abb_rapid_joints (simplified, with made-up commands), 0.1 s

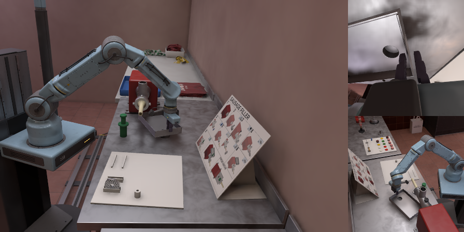R joints -23 46 12 88 -27 56 -20, 559 292 885, 0 0 -100, 71 -70 0, 16. Torso joints 501. Base. Camera 951 -896 1487, -27 88 -39, 94 32 7
MoveAbsJ [-22.8,45.9,12.2,87.9,-27.0,55.5,-20.5], v10, fine, tool0;
g_MoveTo 16.0;
Set_torso [501.4];
Set_base [0.0,0.0,0.0];

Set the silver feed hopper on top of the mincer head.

MoveAbsJ [-22.8,47.6,11.9,88.2,-26.7,53.1,-19.6], v150, fine, tool0;
